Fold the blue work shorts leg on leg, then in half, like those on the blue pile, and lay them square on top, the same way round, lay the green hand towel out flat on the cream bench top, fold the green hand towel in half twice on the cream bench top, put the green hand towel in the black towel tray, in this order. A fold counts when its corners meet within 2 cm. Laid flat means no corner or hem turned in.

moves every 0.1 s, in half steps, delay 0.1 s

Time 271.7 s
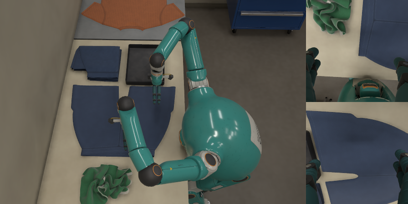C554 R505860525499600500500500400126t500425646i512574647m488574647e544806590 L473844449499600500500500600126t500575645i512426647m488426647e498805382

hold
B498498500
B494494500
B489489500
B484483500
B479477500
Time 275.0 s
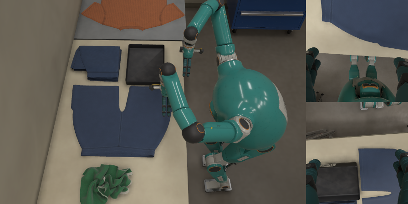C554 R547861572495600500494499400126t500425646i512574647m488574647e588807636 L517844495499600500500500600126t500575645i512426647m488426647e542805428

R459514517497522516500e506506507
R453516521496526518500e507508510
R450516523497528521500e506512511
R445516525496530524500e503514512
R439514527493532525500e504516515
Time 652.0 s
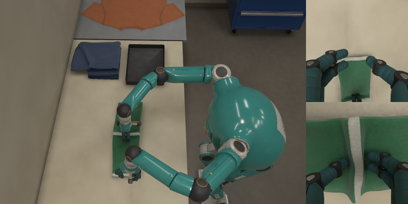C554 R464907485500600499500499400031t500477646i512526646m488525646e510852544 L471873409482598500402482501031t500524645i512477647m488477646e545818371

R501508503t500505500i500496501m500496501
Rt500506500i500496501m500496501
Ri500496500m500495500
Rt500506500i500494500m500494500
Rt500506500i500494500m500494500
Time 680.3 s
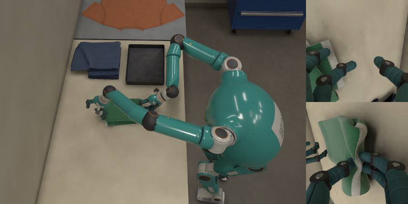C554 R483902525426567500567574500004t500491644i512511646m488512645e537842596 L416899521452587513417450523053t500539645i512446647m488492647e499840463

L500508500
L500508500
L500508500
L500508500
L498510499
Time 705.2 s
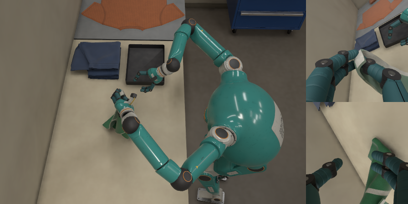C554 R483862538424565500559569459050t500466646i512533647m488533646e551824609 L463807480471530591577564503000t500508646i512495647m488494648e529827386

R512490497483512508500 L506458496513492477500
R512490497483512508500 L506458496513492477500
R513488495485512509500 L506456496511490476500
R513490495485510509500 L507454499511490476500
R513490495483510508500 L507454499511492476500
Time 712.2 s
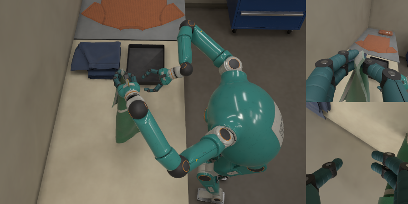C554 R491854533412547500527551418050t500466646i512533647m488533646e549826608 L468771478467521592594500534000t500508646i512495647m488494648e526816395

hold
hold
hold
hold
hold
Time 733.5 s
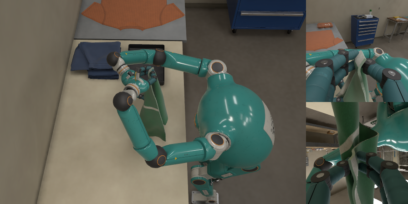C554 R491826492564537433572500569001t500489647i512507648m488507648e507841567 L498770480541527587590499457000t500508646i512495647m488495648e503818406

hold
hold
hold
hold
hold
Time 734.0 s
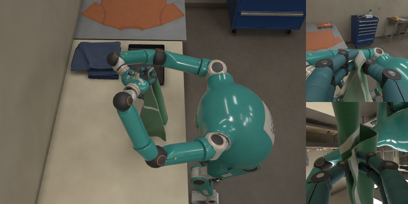C554 R491826492564537433572500569001t500489647i512507648m488507648e507841567 L498770480541527587590499457000t500508646i512495647m488495648e503818406

hold
hold
hold
hold
hold
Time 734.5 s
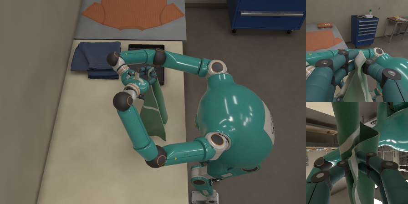C554 R491826492564537433572500569001t500489647i512507648m488507648e507841567 L498770480541527587590499457000t500508646i512495647m488495648e503818406

hold
hold
hold
hold
hold
hold
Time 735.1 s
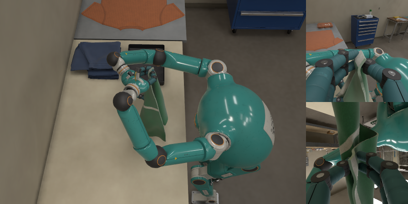C554 R491826492564537433572500569001t500489647i512507648m488507648e507841567 L498770480541527587590499457000t500508646i512495647m488495648e503818406

hold
hold
hold
hold
hold
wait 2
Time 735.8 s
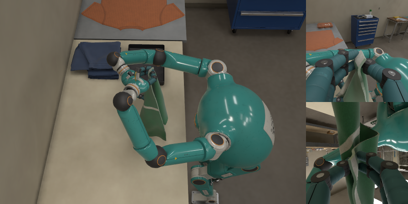C554 R491826492564537433572500569001t500489647i512507648m488507648e507841567 L498770480541527587590499457000t500508646i512495647m488495648e503818406

hold
hold
R501498503502502501500 L501500498500498500500
R499494508503506503500 L500498496500496500500e498504499
R499492513504512506500 L500498491500494500500e496506498
R499490517506514507500 L498498490500494500500e501504494
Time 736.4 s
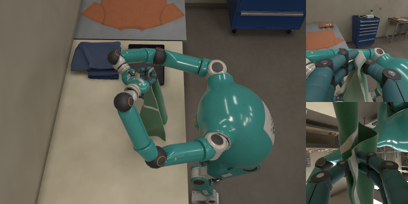C554 R491825493561540431575500567001t500489647i512507648m488507648e508841569 L498769480539527588591499459000t500508646i512495647m488495648e503818406

R499486522507516508500 L499498487499492502500e506502487
R501482522508520510500 L500498485499490502500
R501482522508522510500 L500498485498488499500
R501482522508522510500 L498498486498488499500
R499482522508520510500 L498498486499490502500
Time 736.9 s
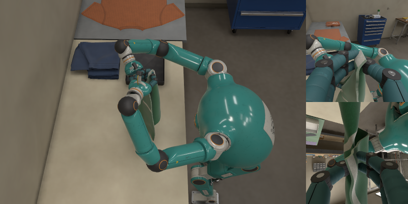C554 R491821498544550425585503552001t500489647i512507648m488507648e512837579 L497769476531528591595499468000t500508646i512495647m488495648e505819402

R502480521508520510500 L498498484499490502500
R503480519508520510500 L498500484500490500500
R503478519509518513500 L499500487500490500500
R501478518511518514500 L498500486497492501500
R503476517511518514500 L498500486497492501500
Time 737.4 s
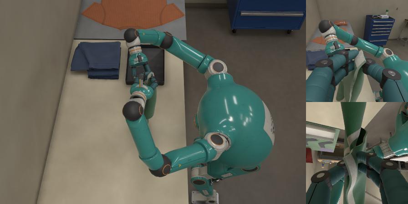C554 R490816504523560423593509536000t500489647i512507648m488507647e517830588 L496769472522529593597500477000t500508646i512495647m488495648e508820397

R503476517510518516500t500517492 L497502488500492500500
R503476517510516516500 L498502486500492500500
R503474517511516514500 L498502486500492500500
R504474515511518514500 L497502488500492500500
R504474515510518516500 L497504488498494499500
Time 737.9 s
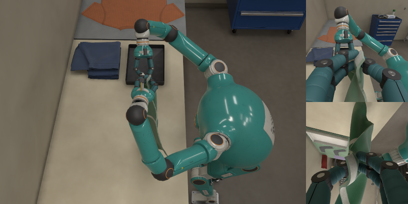C554 R491809508502570428596519521000t500490647i512506648m488506647e523822592 L496769468515530594599500485000t500508646i512495647m488495648e510820393

R504474515510516516500 L499504488498494499500
R502474514511516514500 L497504488500492500500
R504474511511516514500 L497504488499492502500
R505474509510518516500 L497504488498492499500
R505474509510518516500 L499504488498492499500
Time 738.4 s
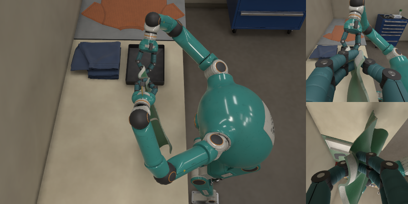C554 R491803512483575436595530510000t500490647i512506648m488506647e529813594 L495770465509530595600500491000t500508646i512495647m488494648e512821390

R505476509513516515500 L499506488500492500500
R504476506513514515500 L498506486500492500500
R503476503515514516500 L498506486497492501500
R503478503515512516500 L499508488497494501500
R505478504515512516500 L499510488498494499500
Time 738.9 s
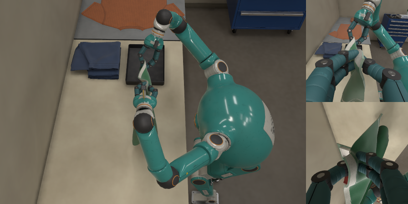C554 R492796514461578451589545500000t500490647i512506648m488506647e534805592 L494772461501532595600500499000t500508646i512495647m488494648e515822386

R505476504517512516500 L499512488498494499500
R503476503518512515500 L500514489500492500500
R504476502516512514500 L500514489500492500500
R504478502515512516500 L499516488497494501500
R504478502517512516500 L499518488497494501500
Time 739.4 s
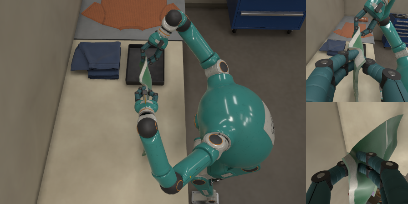C554 R493789516445577468582557498000t500490647i512506648m488506647e537798587 L494776458495533594600500506000t500508646i512495647m488494648e519824381

R504478502517512516500 L498520490498492499500e524508476
R504478500515512516500 L500520489498494499500
R503482499514510513500 L500518489498494499500
R502484501512508512500 L500514491
R502488501509506509500 L498512495500496500500
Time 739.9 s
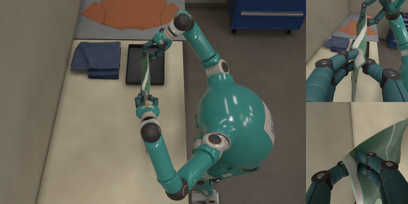C554 R493784516432572485573568498000t500490647i512506648m488505647e541791581 L493781456489534593599500512000t500508646i512495647m488494648e524826376

R502492501506506505500 L499508497
hold
R501498498501500503500 L501500498
hold
hold
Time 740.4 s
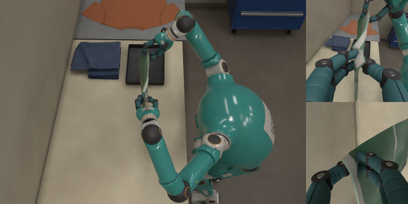C554 R494782516429569490570572499000t500490647i512506648m488505647e542789579 L493782455488534593599500513000t500508646i512495647m488494648e526827374

L500500500
hold
hold
hold
hold
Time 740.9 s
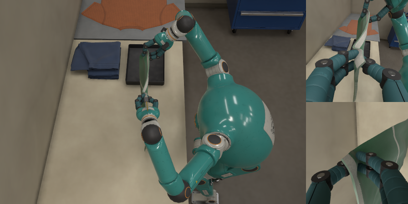C554 R494782516429569490570572499000t500490647i512506648m488505647e542789579 L493782455488534593599500513000t500508646i512495647m488494648e526827374

hold
hold
hold
hold
hold
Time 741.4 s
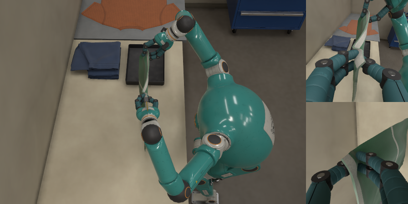C554 R494782516429569490570572499000t500490647i512506648m488505647e542789579 L493782455488534593599500513000t500508646i512495647m488494648e526827374

hold
hold
hold
hold
hold
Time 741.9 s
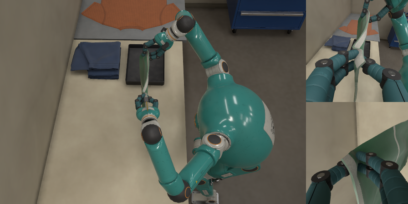C554 R494782516429569490570572499000t500490647i512506648m488505647e542789579 L493782455488534593599500513000t500508646i512495647m488494648e526827374

hold
hold
hold
hold
hold
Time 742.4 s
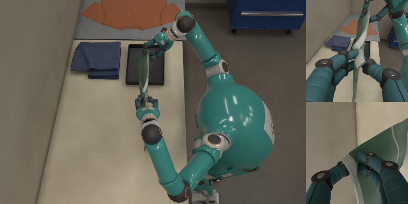C554 R494782516429569490570572499000t500490647i512506648m488505647e542789579 L493782455488534593599500513000t500508646i512495647m488494648e526827374

hold
hold
hold
hold
hold
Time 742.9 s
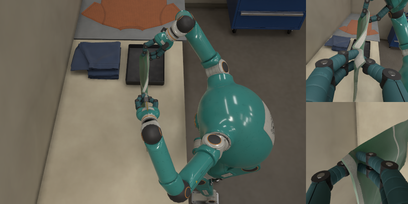C554 R494782516429569490570572499000t500490647i512506648m488505647e542789579 L493782455488534593599500513000t500508646i512495647m488494648e526827374

hold
hold
hold
hold
hold
